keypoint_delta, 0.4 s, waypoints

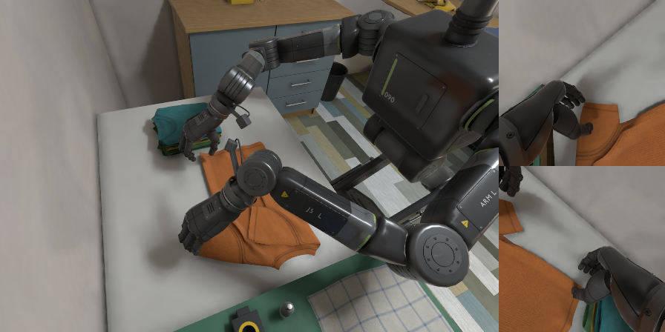R -94 551 496, 1 100 1, -93 1 -37, 38, tips 15 21 124, 21 74 125, 4 74 125, -12 75 122, -28 77 109. L -56 550 259, 0 100 0, 93 0 38, 46, tips 15 -16 124, 21 -77 125, 4 -77 125, -13 -78 122, -28 -80 109. Base. Camera 1364, 6 77 64, 100 -7 0

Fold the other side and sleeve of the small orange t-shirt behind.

R496538502509499504501502501t500498500i500501500m500500500r500500500l500500500 L501538501493500497502498500t500499500i500500500m500500500r500500500 B500500500
